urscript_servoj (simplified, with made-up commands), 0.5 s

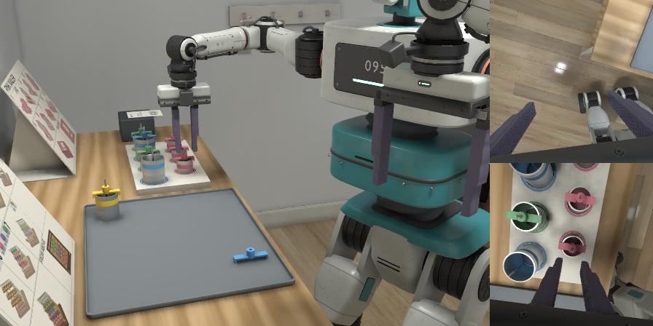R joints 87 116 -88 122 -89 89 -60, 232 -519 895, 0 0 -100, -91 41 0, 32. L joints 110 58 -81 117 -68 108 -116, 362 247 1056, 0 0 -100, 0 -100 0, 128. Torso joints 327. Base. Camera 991 607 1351, -61 -71 -35, -76 65 -1
right: servoj([1.5226, 2.0280, -1.5337, 2.1261, -1.5575, 1.5537, -1.0472])
right: rq_move(192)
left: servoj([1.9235, 1.0087, -1.4174, 2.0444, -1.1830, 1.8764, -2.0308])
left: rq_move(0)
set_torso([0.327])
set_base([0.000, 0.000, 0.0000])

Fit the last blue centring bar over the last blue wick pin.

right: servoj([1.5199, 1.7570, -1.5279, 2.3407, -1.5687, 1.5597, -0.5626])
left: servoj([1.9217, 1.0097, -1.4183, 2.0463, -1.1846, 1.8743, -2.0309])
set_torso([0.328])
